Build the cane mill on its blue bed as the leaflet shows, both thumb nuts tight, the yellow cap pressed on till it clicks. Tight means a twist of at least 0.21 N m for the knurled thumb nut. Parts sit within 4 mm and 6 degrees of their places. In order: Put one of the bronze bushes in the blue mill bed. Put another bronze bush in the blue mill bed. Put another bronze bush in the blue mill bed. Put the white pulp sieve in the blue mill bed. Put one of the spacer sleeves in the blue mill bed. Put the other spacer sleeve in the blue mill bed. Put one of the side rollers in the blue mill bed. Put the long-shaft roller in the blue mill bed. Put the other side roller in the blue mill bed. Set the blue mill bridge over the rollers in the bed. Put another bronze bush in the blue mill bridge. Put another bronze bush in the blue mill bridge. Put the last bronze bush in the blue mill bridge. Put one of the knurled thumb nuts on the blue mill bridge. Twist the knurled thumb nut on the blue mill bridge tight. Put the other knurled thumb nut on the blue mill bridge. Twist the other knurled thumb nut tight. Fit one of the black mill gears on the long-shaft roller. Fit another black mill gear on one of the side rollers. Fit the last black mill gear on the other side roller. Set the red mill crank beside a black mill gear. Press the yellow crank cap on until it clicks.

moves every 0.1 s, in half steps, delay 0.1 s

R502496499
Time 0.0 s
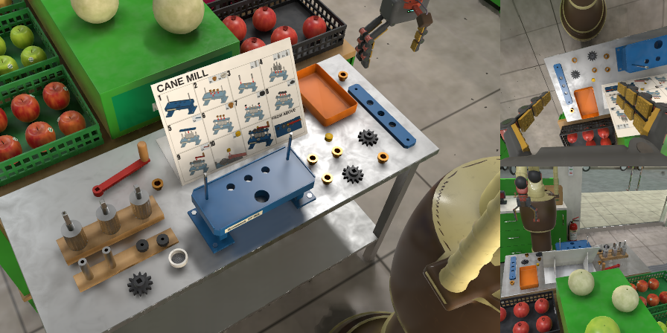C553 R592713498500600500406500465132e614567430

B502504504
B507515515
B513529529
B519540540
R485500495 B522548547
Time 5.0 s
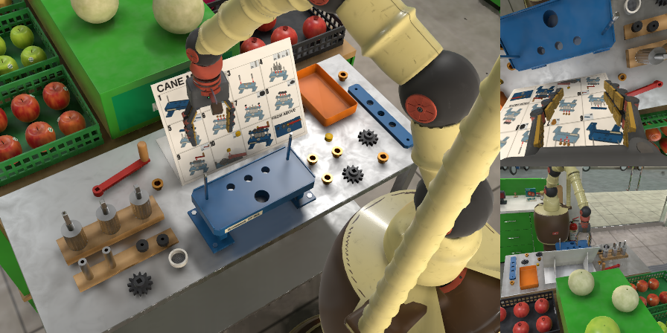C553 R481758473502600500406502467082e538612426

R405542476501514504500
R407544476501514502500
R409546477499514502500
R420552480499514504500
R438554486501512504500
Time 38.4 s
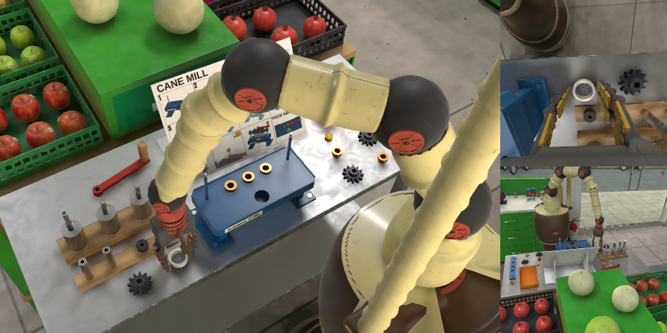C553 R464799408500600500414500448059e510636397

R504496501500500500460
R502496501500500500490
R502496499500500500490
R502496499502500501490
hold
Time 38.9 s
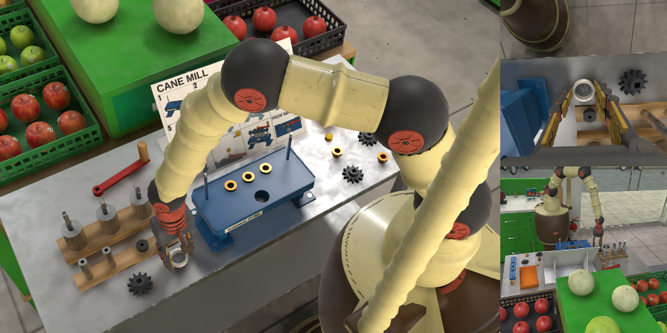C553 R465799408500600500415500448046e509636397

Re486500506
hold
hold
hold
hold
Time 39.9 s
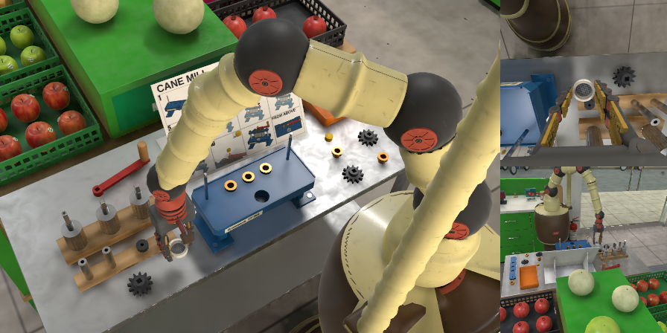C553 R465784408499600501415500448046e515626395

R549408531
R565422542
R576436548
R585460552
R590482556
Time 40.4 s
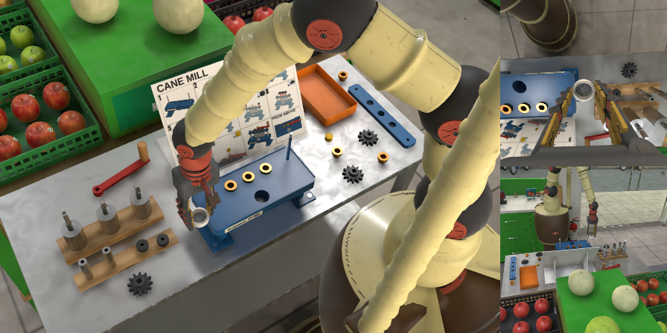C553 R481763418499600500415499448046e533607398

R591506559
R593518559
R594522557
R592516557
R585514550
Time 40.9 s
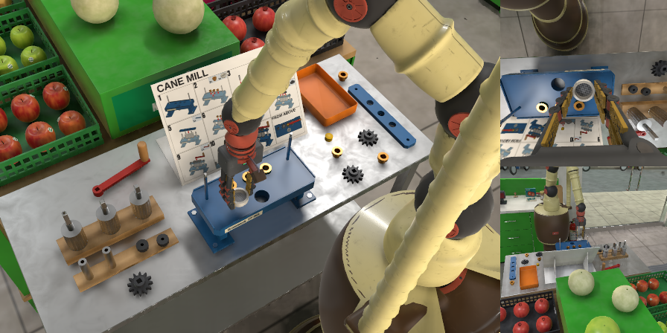C553 R502766432499600499415499448046e544604407

R571514542
R546522526
R519526512
R505518504
R502506501
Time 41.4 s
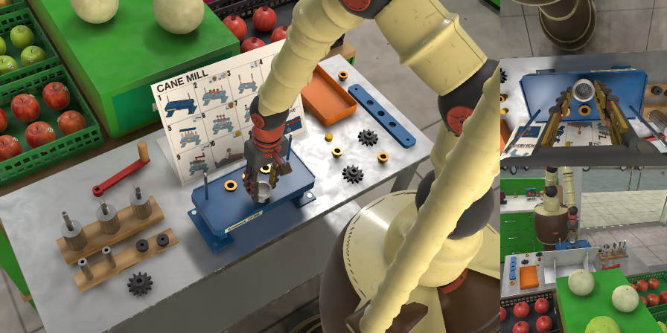C553 R517772442500600500415500448046e548607415

hold
hold
hold
hold
hold
R502498499
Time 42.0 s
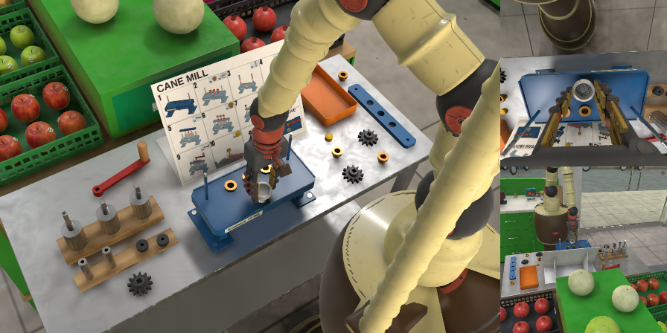C553 R517773442500600500415500448046e548607416

R502500499
R502502499
R502504499
R504506499
R504506499
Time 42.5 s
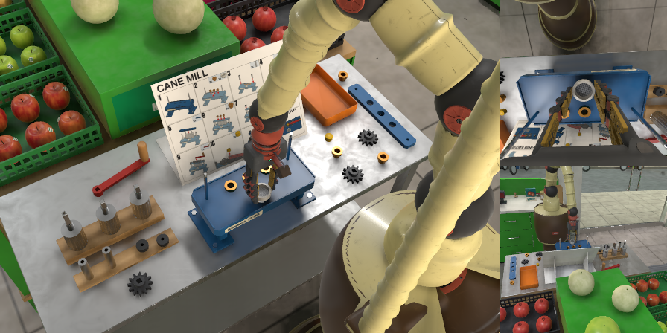C553 R517774442500600500415500448046e547608416

R502506501
R502506501
R502506499
R502504499
R502502499500500500514
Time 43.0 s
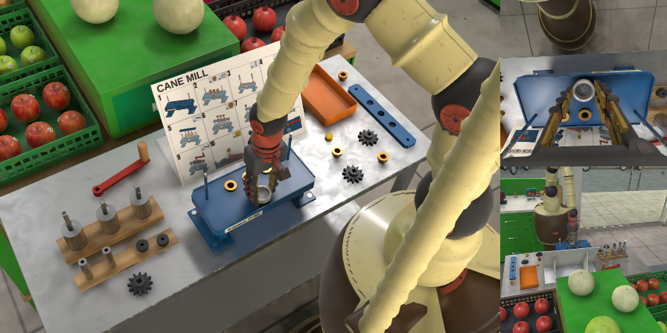C553 R517777442500600500415500448046e546610417

hold
hold
hold
hold
hold
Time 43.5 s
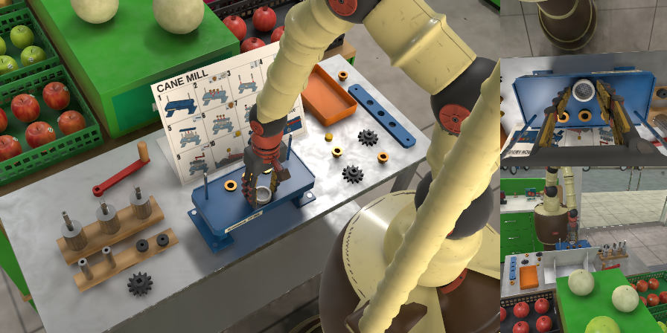C553 R517777442500600500415500448060e545610418

hold
hold
R499474498
R492452491499500502494
R469454470
R447474447500500500488
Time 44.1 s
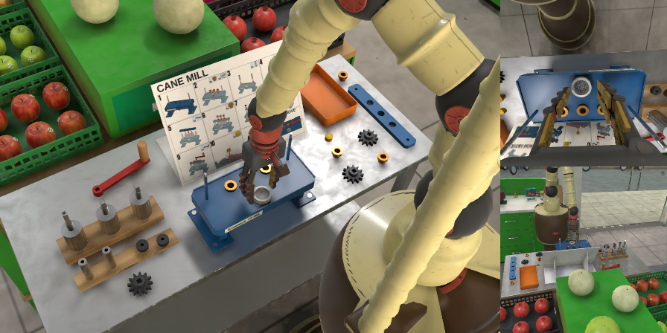C553 R516772441500600500415500448060e548607415

R427486436
R421490437500500500483
R420492439
R419494442498500501492
R416496446
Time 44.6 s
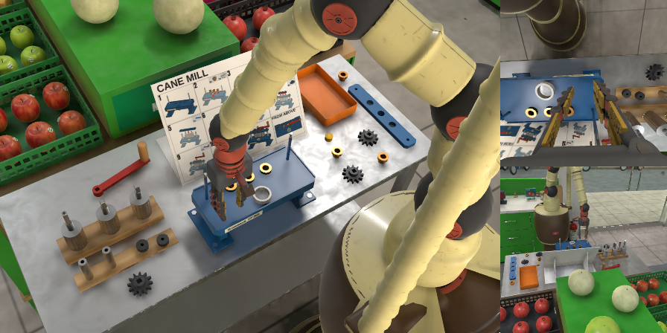C553 R497768425500600501415501448042e540606403

R411496448
R410498452
R406500457
R405502463499500502500
R405504469
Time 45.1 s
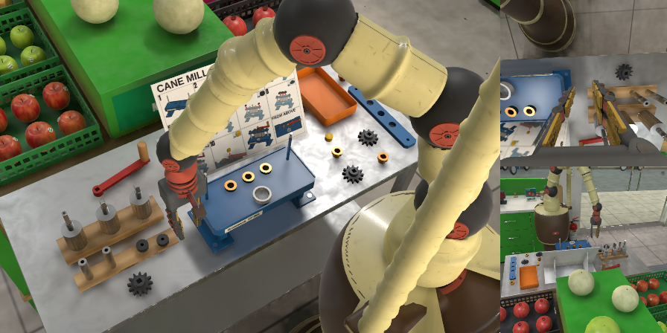C553 R470768411501600500415501448038e527611396

R403504475
R402504479
R401506483
R402508485
R403508490
